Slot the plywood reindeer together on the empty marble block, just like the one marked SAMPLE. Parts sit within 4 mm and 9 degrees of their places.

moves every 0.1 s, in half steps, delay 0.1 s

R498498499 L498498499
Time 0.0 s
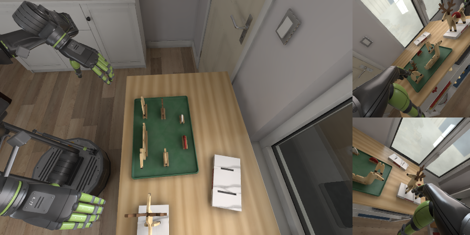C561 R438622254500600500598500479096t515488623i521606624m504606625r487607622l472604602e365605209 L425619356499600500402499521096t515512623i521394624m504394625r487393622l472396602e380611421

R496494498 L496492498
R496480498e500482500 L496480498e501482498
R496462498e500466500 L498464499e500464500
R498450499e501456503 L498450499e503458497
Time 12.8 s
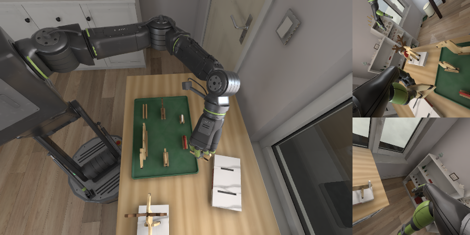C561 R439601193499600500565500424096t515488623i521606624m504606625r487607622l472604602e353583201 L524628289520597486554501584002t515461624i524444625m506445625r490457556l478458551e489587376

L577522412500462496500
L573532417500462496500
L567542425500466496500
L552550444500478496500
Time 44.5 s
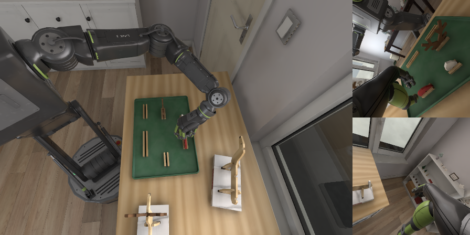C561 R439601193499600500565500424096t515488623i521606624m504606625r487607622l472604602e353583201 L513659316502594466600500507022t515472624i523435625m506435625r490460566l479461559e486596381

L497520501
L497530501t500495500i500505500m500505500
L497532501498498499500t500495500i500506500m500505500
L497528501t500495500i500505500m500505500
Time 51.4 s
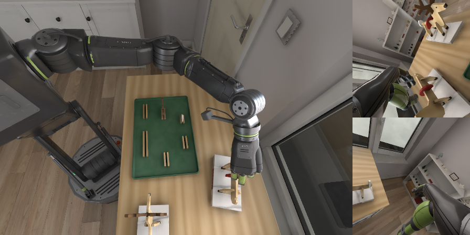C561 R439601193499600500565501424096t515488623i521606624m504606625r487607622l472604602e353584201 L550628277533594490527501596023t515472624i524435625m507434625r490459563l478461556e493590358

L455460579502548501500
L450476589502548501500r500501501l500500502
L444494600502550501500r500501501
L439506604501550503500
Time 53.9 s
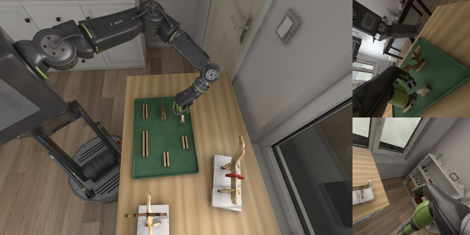C561 R439601193499600500565500424096t515488623i521606624m504606625r487607622l472604602e353584201 L511662345502594466600501508013t515467624i524439625m507439625r490460566l479461560e478586397

L497522501t500496500i500505500m500505500
L497512501t500496500i500506500m500505500
L497502501t500496500i500506500m500505500
Lt500498499i499502499m500501499
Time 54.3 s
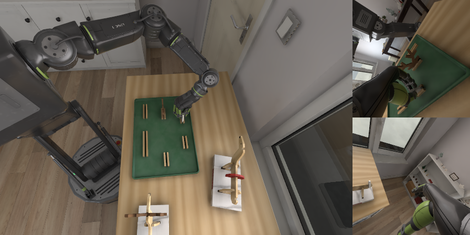C561 R439601193499600500565500424096t515488623i521606624m504606625r487607622l472604602e353584201 L511668346502594465600501508005t515464624i524444626m507444625r490460566l479461560e479588395

Lt501493497i498503498m499502498r500499499l500500498
Lt501488495i498504497m499503497r500500497l500500497
L498498499498502499500t501488496i499505498m499504498l501500497
Li499506498r500500497l501500497
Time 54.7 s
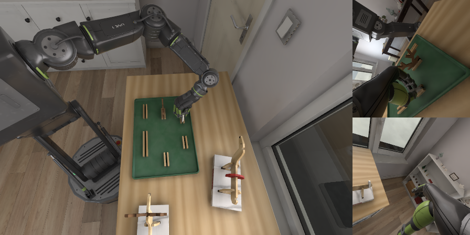C561 R439601193499600500565500424096t515488623i521606624m504606625r487607622l472604602e353584201 L511668346502594465600501508002t515463624i524445626m506446625r490460565l479461558e479588395

Lt501490497m500505498r500500497
L497494501r500500497l500500498
L497488501r500500497l500500498
L498478499
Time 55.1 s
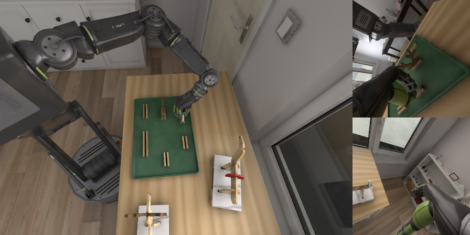C561 R439601193499600500565500424096t515488623i521606624m504606625r487607622l472604602e353584201 L511668345502594465600501507002t515462624i524445626m506445625r490460561l479461555e479588395

L500464496500498500500r500499497l500499498
L501452489500496500500
L506442472500484500500
L517436453500472500500r499499499l500499499
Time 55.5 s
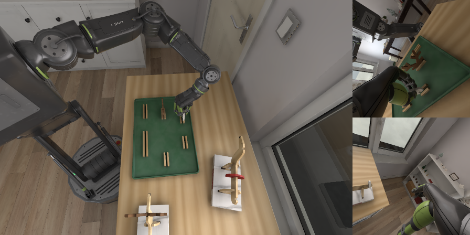C561 R439601193499600500565500424096t515488623i521606624m504606625r487607622l472604602e353584201 L511661344503594465600500509002t515462624i524446626m506446625r491459558l479460553e478586397

L524434432499462502500
L531434413499454502500
L536438402499454502500r500499499l500499499
L538442398498456499500e526510463
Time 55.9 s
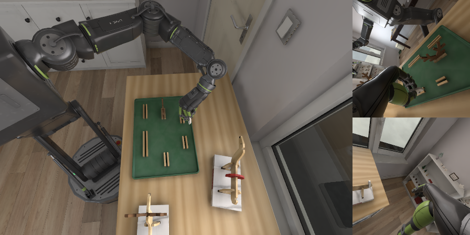C561 R439601193499600500565500424096t515488623i521606624m504606625r487607622l472604602e353584201 L517648331511594467594501535002t515462624i524446626m506446625r490459557l478459552e479586395

L538446397498458499500e530508454
L539448395498460499500e529512447
L541454396498462499500e530514439
L542456394498460499500e529510432
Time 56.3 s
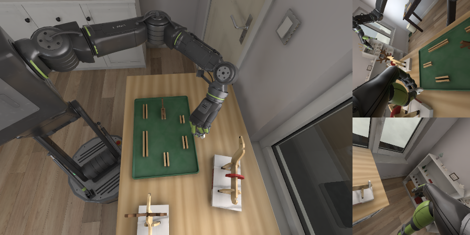C561 R439601193499600500565501424096t515488623i521606624m504606625r487607622l472604602e353583201 L526637309520594472579502562002t515462624i524446626m506446625r490458556l478458551e485588386

L541460391498460499500e532504420
L542464389498460499500e527500416
L544470388498456499500e524496410
L544476390498454499500
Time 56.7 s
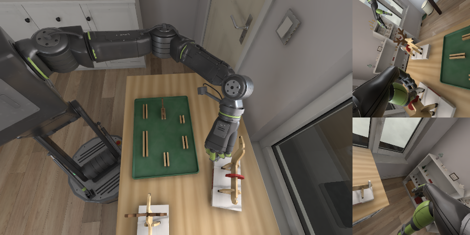C561 R439601193499600500565501424096t515488623i521606624m504606625r487607622l472604602e353584201 L536629285526594478557503582002t515462624i524446626m506446625r490458556l478458551e491589369

L538484398499454497500
L534496410499456497500
L530510426497466497500
L521524444499480497500
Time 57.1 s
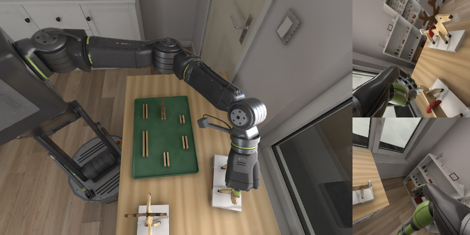C561 R439601193499600500565500424096t515488623i521606624m504606625r487607622l472604602e353583201 L545626263531594488527504596002t515462624i524446626m506446625r490458556l478458551e494588351

L512532468499490497500
L503530488
L499516502
L497504503
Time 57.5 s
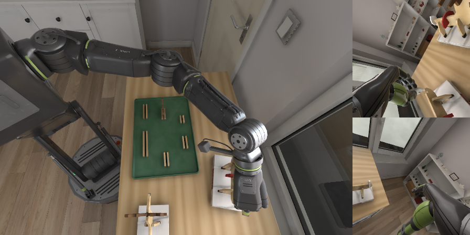C561 R439601193499600500565501424096t515488623i521606624m504606625r487607622l472604602e353583201 L549631255533594490517504598002t515462624i524446626m506446625r490458556l478458551e493590342

hold
hold
L497502501504502502500
L497504501505502502500
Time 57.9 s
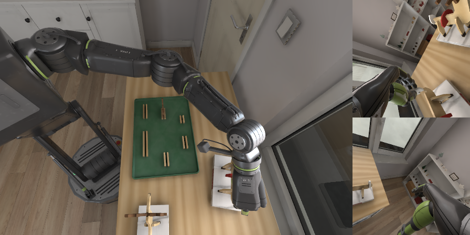C561 R439601193499600500565500424096t515488623i521606624m504606625r487607622l472604602e353583201 L549633255533594490518504598002t515462624i524446626m506446625r490458556l478458551e493591342

L498506499505502502500
L498510499
L496514500
L495516502
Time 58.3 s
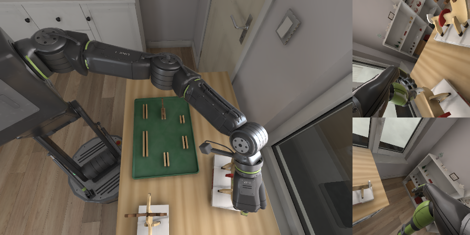C561 R439601193499600500565500424096t515488623i521606624m504606625r487607622l472604602e353583201 L549635255532595493519501598002t515462624i524446626m506446625r490458556l478458551e493591339

L497516503
L497516501
L496510500
hold
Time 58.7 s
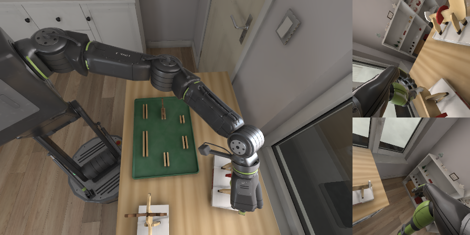C561 R439601193499600500565500424096t515488623i521606624m504606625r487607622l472604602e353583201 L549639255532595493519501598002t515462624i524446626m506446625r490458556l478458551e493593339

hold
L496500500
L496502500
L496504500
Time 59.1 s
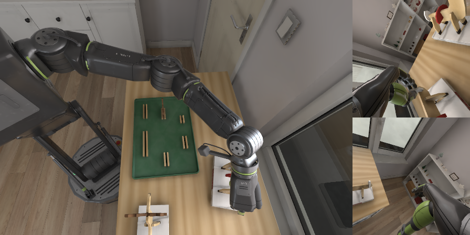C561 R439601193499600500565500424096t515488623i521606624m504606625r487607622l472604602e353583201 L549640255532595493519501598002t515462624i524446626m506446625r490458556l478458551e493593339

L497504501
hold
hold
hold
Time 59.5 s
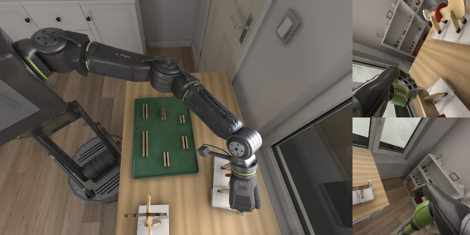C561 R439601193499600500565500424096t515488623i521606624m504606625r487607622l472604602e353583201 L549641255532595493519501598002t515462624i524446626m506446625r490458556l478458551e493594339

L496498500t501495499i499503499m500502499
L496500500t501500500i500501500m500501500
Lt500502500i500498500m500498500
Lt500504500i500496500m500496500
Lt500510500i500487500m500488500r500501502l500501501
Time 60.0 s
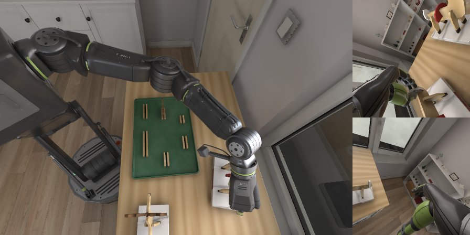C561 R439601193499600500565500424096t515488623i521606624m504606625r487607622l472604602e353583201 L549642255532595493519501598004t515464624i524445626m507445625r490458556l478458551e493594339

L496492500t500509500i500489500m500490500r500503503l500500503
L496472500t500505500i500493500r500501506l500501504e502482495
L493452506500502500500i500499500l501502506
L482440525500512500500r500501503
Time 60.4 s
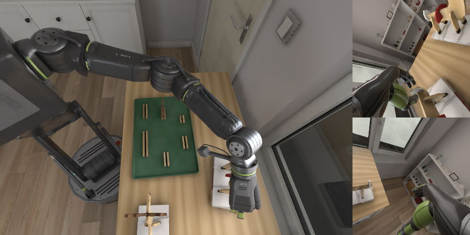C561 R439601193499600500565500424096t515488623i521606624m504606625r487607622l472604602e353583201 L549640255531595493519501598024t515473624i524433626m507434625r490460560l478459554e493593339

L468440547502524501500r500500502l500500502
L451454574502538501500r500500502l500500502
L438472593502546501500r500500502
L429486606501548503500r500500502e490500599
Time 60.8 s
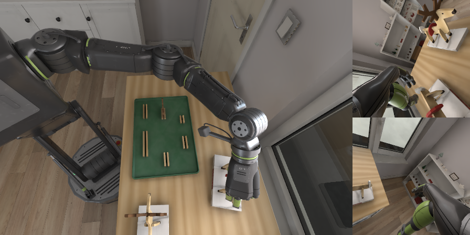C561 R439601193499600500565501424096t515488623i521606624m504606625r487607622l472604602e353583201 L543628264530595488535501594024t515473624i524434626m507434625r490460564l478460558e494589350

L426494609501548503500r500500502e485496596
L425502611501544503500e479496594
L423506610503542503500e473494589
L423512610503540503500
